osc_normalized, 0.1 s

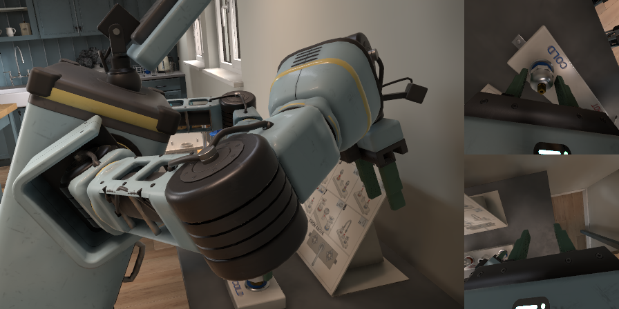R 464 -359 316, 29 -7 -95, 1 -100 8, 48. L 325 -109 68, 0 1 -100, -57 82 0, 54. Base. Camera 118 -865 570, 22 93 -29, 97 -25 -7

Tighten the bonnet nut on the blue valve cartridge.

[0.000, 0.000, 0.000, 0.000, 0.000, 0.000, 0.14, 0.000, 0.000, 0.000, -0.001, -0.001, 0.055, 0.02, 0.000, 0.000, 0.000]
